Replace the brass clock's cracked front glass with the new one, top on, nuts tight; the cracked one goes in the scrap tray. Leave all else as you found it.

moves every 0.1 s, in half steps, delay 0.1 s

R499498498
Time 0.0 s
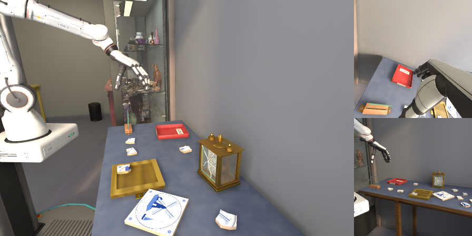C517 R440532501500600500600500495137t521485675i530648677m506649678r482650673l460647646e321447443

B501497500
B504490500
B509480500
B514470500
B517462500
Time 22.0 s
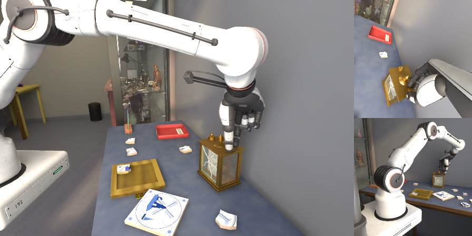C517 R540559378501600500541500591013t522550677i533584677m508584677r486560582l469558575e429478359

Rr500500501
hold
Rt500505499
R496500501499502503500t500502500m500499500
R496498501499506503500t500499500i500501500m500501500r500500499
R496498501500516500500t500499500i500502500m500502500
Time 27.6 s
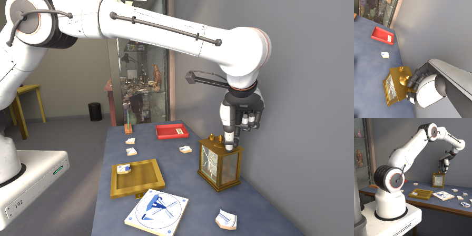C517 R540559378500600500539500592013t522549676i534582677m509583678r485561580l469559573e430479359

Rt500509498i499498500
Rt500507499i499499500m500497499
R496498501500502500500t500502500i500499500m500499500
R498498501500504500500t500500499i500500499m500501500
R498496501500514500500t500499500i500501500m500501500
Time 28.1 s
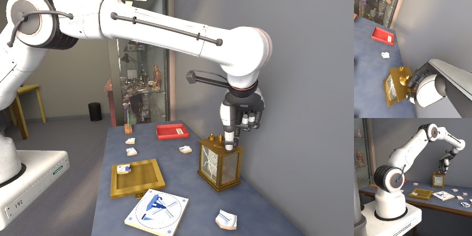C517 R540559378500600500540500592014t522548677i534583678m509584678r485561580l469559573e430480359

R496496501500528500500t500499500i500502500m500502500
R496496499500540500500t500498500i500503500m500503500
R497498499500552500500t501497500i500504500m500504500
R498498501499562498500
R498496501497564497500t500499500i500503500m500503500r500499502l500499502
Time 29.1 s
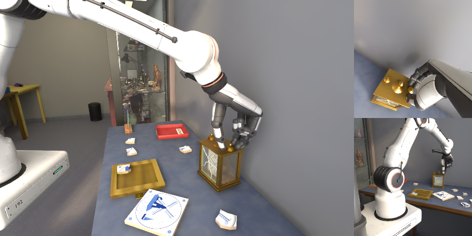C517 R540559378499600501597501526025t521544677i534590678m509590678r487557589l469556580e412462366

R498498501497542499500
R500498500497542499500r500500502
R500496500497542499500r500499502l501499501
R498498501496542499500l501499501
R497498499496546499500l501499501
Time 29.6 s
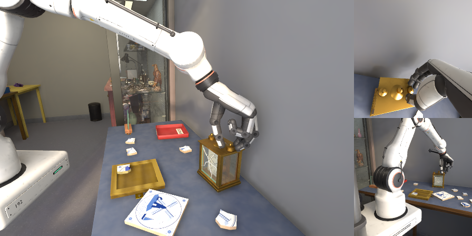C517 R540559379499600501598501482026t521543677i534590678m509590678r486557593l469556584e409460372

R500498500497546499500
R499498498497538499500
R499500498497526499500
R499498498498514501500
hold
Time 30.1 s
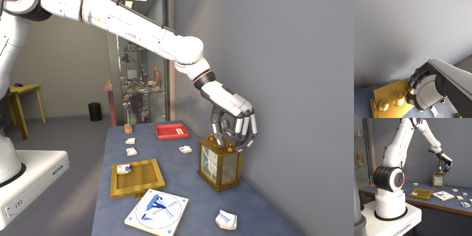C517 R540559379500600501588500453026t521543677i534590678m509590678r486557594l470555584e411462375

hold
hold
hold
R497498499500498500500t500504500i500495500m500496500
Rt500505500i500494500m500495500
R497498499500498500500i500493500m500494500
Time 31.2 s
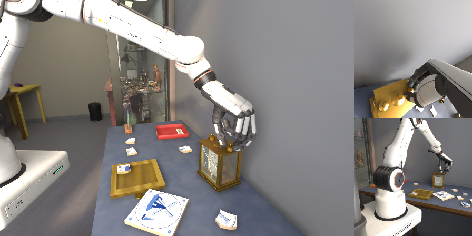C517 R540559379500600500591500459015t522548677i534583679m509585678r486557594l470555584e411462375

R496500499502462499500t501510497
R496500499502454499500r500500496l501501496
R497498499502454499500t501508498r500500496l501501497
R497500499502456499500t500508498r500501496l501501497
R497498499502458499500r500501496l500501497
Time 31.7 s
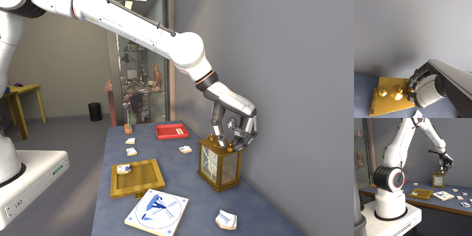C517 R540559379500600499600500498013t522549676i534582678m509584678r486557587l470557578e410460370

R497498499502458499500r500501496l500501497
R497500499502458499500
R497498499504458501500r500501496l500501497
R497498499504454501500
R497500499504448499500
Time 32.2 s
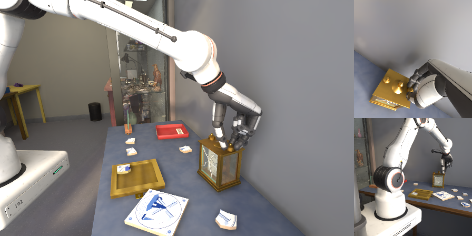C517 R540559378500600499594501533013t522549676i534582678m509584678r486558582l469559574e412462367

R497498499502444499500r499502498l500501499
R497498499503440501500
R497498499503438501500
R497500499503440501500
R497498499503448501500
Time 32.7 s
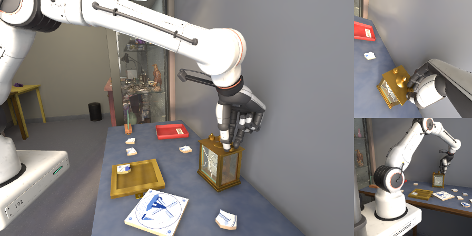C517 R540559378501600499563501578013t522549676i534581678m509584678r486560580l469560573e421470362

R498498501503460501500
R498500501503472503500
R498500501503484503500
R498500501501494502500
hold
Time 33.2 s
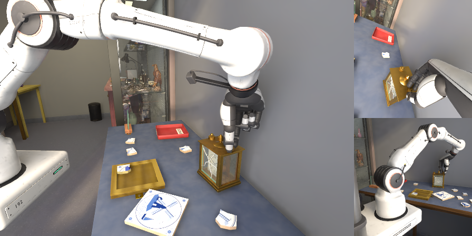C517 R540559378500600500539500592013t522548676i534581678m509583678r486560580l469560573e431480359

hold
R498498501500502500500t501505498i499498499m500498499
R498498501500504500500t500501500i500501500m500500501
R498496501500514500500t500499500m500501500
R497496499502526499500t500499500i500502500m500502500
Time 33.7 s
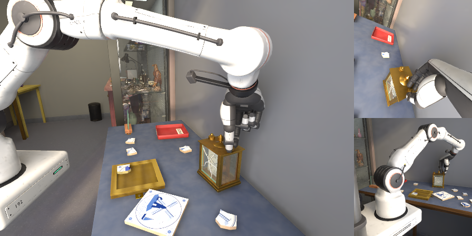C517 R540559378500600500541500591015t522547677i534582678m509584678r486560580l469560573e431480359

R496496499500540500500t500498500i500502500m500503499
R498498501500552500500t500498500i500503500m500503500
R498496501499560498500t500496500i500506500m500504500r500500504l501497503
R497498499497564499500t500498500r500498505l500498504
R496496501497560497500r501496507l501497508
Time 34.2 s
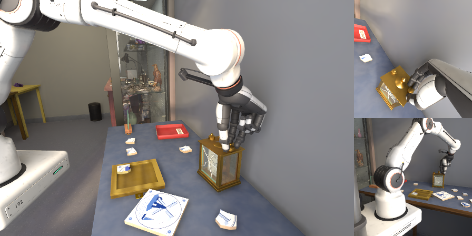C517 R540559378498600501581501559025t521543677i534588678m509589678r486559583l469558575e418467363

R496496501497554497500r500498508l501499504
R497496499497550499500l501500502
R498498501497546499500r500501505l500500502
R498498501497544499500r500500503
R498496501497542499500r500500503l500500502
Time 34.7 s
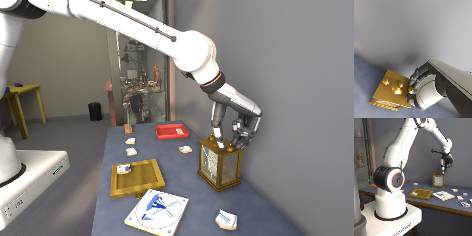C517 R540559379499600501599501515025t521543677i534589678m509590678r486557592l469556581e411461368

R499496498497540499500l501500502
R500496500497542499500l501500502
R498498501497542499500
R498500501496546499500l500499502
R499500498496546501500
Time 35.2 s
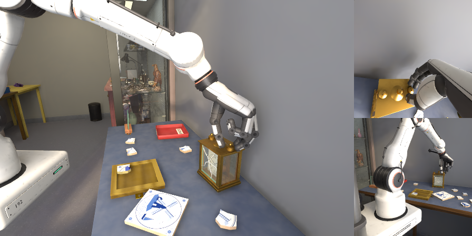C517 R540559379500600501597500475025t521543677i534589678m509590678r486557594l470556584e409460372

R499498498497538499500
R499498498497528499500l501500500
R499498498497516499500
R500498500498504501500
hold
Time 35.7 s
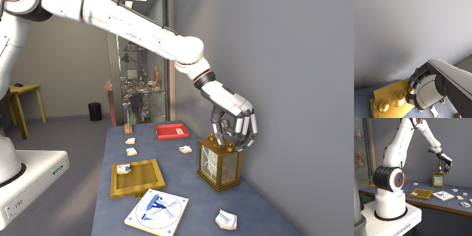C517 R540559379501600501589500454025t521543677i534589678m509590678r486557594l470556584e411462375

hold
Rt500504500i500497500m500496500
R497498499500498500500t500505500i500495500m500495500
Rt500505500m500495500
Rt500505500i499495500m500498500
R497498499500498500500t500500499i500495500m500500499
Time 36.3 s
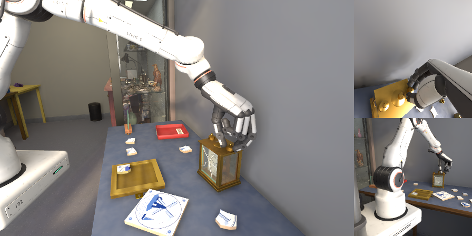C517 R540559379500600500590500456017t521547677i534585678m509586678r486557594l470556584e411462375

R497500499500496500500t500499500i500495500
R497500497500486500500t500503499i500499499m500498499
R497498497500474500500t500508499i499499499m500496499r500500498l500500499
R496498499502464499500t501510498i499498499m500495499r500500496l501500496
R497498499502456499500t500510498i499496499r500500496
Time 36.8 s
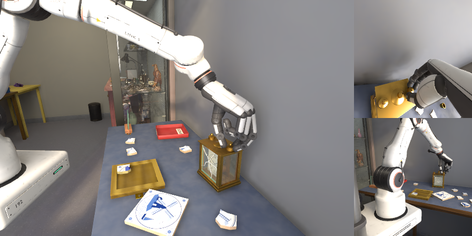C517 R540559379500600500594500466015t522548677i534583678m509586678r486557594l470556584e410461374

R497498497502454499500t500510497i499495498m500494498r500500496l501501496
R497498499502456499500r500500496l501501496
R499498498502458499500r500500496
R499500498502458499500r500501496l500501497
R497498499502456499500r500501496l500501497
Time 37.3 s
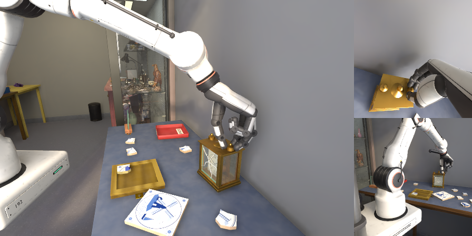C517 R540559379500600499600500505013t522549677i534582678m509585678r486557587l470557578e410461369

R497498499502456499500
R499498498504452501500i499496499r499501496l500501497
R499498498504446501500
R499498498504442499500
R500498500502438499500r500502498l500501499
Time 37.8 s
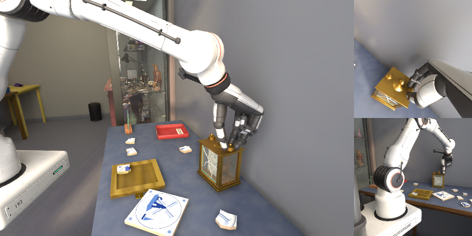C517 R540559378500600499585501553013t522549677i534582678m509585678r486558581l469559573e417466364

R499498498503436501500
R499498498503440501500
R500498500504450501500m499496498r499502499
R500498500503462501500
R498498501503472501500
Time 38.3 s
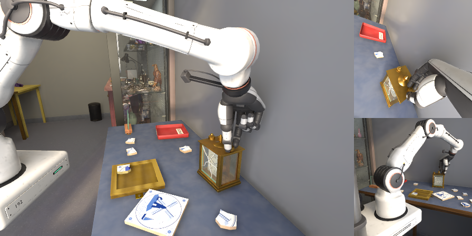C517 R540559378500600499550500587013t522549677i534582678m509585678r486560580l469560573e427476360

R498498501503484501500
hold
hold
R498498501500500500500
Rt500505499i500498500m500498500
R498496501500504500500t500499500i500501500m500501500
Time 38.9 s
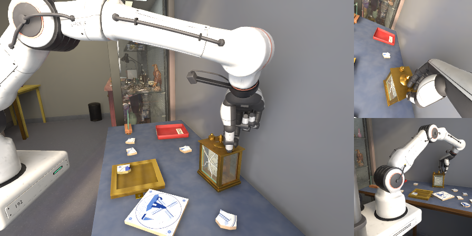C517 R540559378500600500537500593013t522549677i534582678m508584677r485561579l469560573e431481359

R498496501500516500500
R498496501500526500500t500498500i500502500m500502500
R498496501500540500500t500498500i500503500m500502500
R498498501499552498500t500497500i500504500m500504500
R496498501499560498500t500497500i500504500m500503500
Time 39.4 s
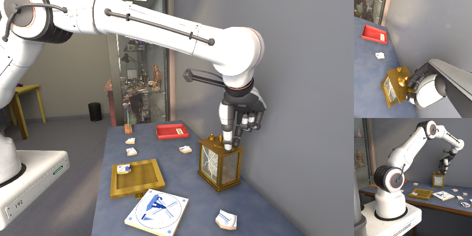C517 R540559378499600500555500583018t522546677i534584678m508587678r485561579l469560573e426475360

R496496501499564498500i500503500r500499501l500499501
R497496499497560499500i500503500r500498506l501497504
R497496499497554499500r501498505l501496506
R498498501497550499500r501498509l500499506
R498498501497546497500l500499504
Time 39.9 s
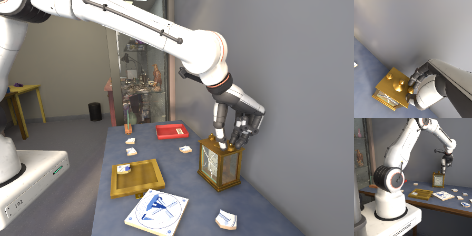C517 R540559378499600501593501537025t521543677i534589678m508589678r486559585l469556577e413463366

R498498501497544499500r500499506l501500502
R498496501497542499500l501500502
R498498501496542499500r499500503l501500502
R498496501496542499500l500500502
R497498499497544499500r500500502l500500503
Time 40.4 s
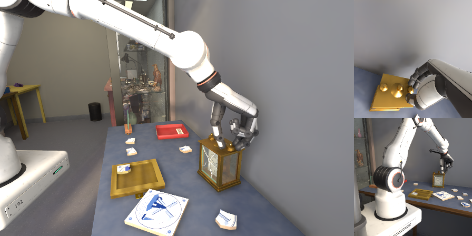C517 R540559379500600501600500497025t521543677i534590678m508589678r486557592l470556582e409460371

R497498499498546501500r500500501
R500500500498546501500l501500502
R502500499496538499500l501499501
R499500498496528499500
R499496498497516499500
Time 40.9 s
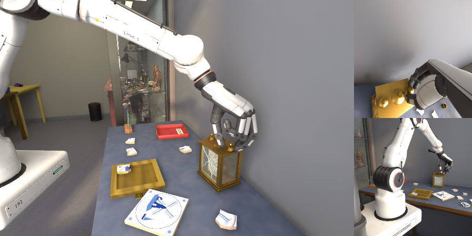C517 R540559379500600501591500459025t521543677i534590678m508589678r486557594l470556585e411462375

R497498499
hold
hold
hold
Rt500502500
R497498499500498500500t500506500i500496500m501495500
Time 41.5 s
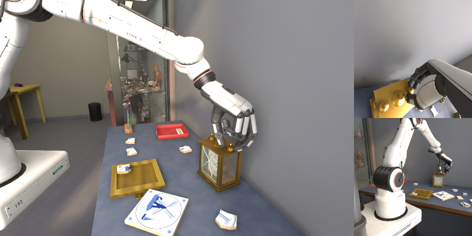C517 R540559379501600500589500454025t521543677i534590678m508589678r486557594l470555585e411462375

hold
R497498499500498500500t500506500i500496500m500495500
Rt500502500i500495500m499500500
Rt500500499
R497498499500496500500i500495500m500500499
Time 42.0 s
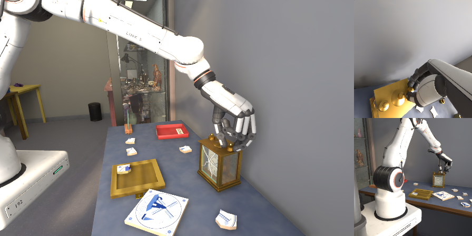C517 R540559379500600500590500456016t522548677i534584678m509586678r486557594l470555585e411462375

R497498499500486500500t500506499i499500500m500497499r500500499l500500499
R497498499500474500500t500509499i499499499m500495499r500500496l500501497
R497498499503462501500t500508499m500496499l501500496
R497498497503456501500t500507498i499497499r500500496l501501496
R497500497502456499500t500507497i499496498m500496498r500500496l501501496
